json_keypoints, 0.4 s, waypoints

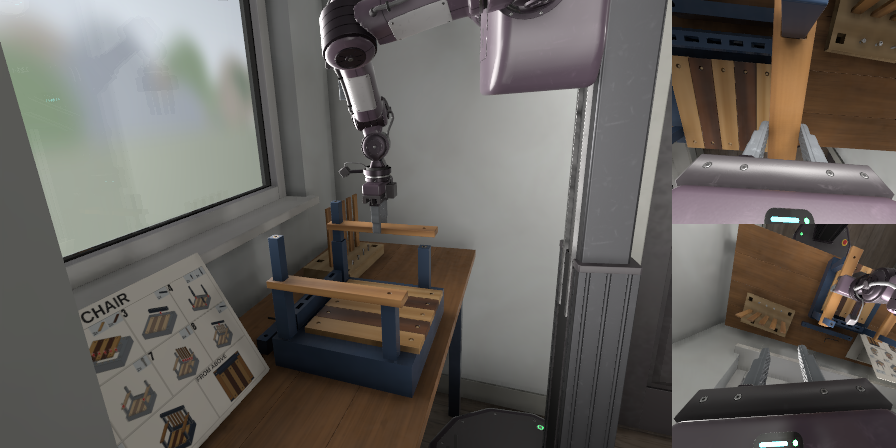R 506 -241 574, 0 0 -100, -25 97 0, 40. L 376 -45 240, -1 -1 -100, -14 -99 1, 42. Base. Camera 190 931 546, 29 -91 -29, -96 -28 -7
{"right": {"points": [506.3, -241.0, 694.2, 513.3, -269.9, 574.2, 498.5, -212.2, 574.2]}, "left": {"points": [376.6, -43.7, 359.5, 371.5, -75.5, 239.9, 380.4, -14.6, 239.1]}, "base": [0.0, 0.0, 0.000]}

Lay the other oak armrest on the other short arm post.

{"right": {"points": [506.1, -241.3, 694.2, 513.1, -270.2, 574.2, 498.3, -212.4, 574.2]}, "left": {"points": [376.6, -43.7, 326.3, 372.5, -70.8, 206.7, 380.0, -19.7, 206.0]}, "base": [0.0, 0.2, 0.000]}
